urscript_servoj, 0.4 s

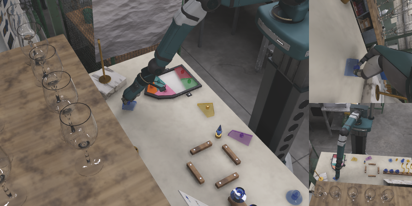R joints 11 82 70 -15 -36, 720 -131 31, 12 -39 -91, 95 30 0, 6, tips 16 32 124, 15 61 125, 7 44 66. Torso joints 892. Camera 989 911 1151, -24 -64 -73, -93 37 -1
servoj([0.1842, 1.4365, 1.2210, -0.2705, -0.6340])
rq_move(240)
set_thumb([0.016, 0.032, 0.124])
set_index([0.015, 0.061, 0.125])
set_middle([0.007, 0.044, 0.066])
set_torso([0.892])

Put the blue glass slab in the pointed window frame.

servoj([0.1790, 1.4435, 1.2338, -0.3183, -0.7159])
rq_move(239)
set_thumb([0.016, 0.031, 0.124])
set_index([0.015, 0.062, 0.125])
